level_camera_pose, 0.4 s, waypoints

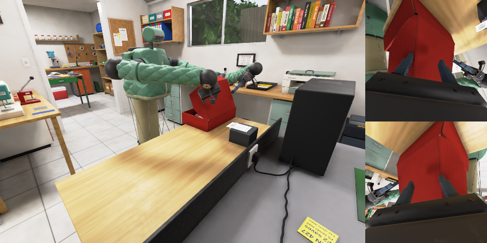R 153 266 948, 17 68 71, -91 38 -14, 64. L 352 267 1155, -71 68 -20, -11 -39 -92, 64. Base. Camera 468, -1 39 92, 100 2 0
R538567487517568571409538486064 L588567539429568480489461408064 B500500500

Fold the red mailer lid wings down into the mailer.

R536569489520567572411543484064 L586570540429566478487457411064
